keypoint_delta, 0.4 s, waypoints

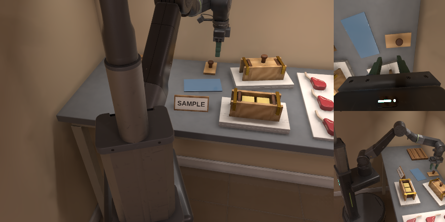R 209 584 1147, 0 100 0, 22 0 98, 42. Base. Camera 704, -3 63 78, 100 4 0

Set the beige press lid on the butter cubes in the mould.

R478529546499501502499500502 B500500500
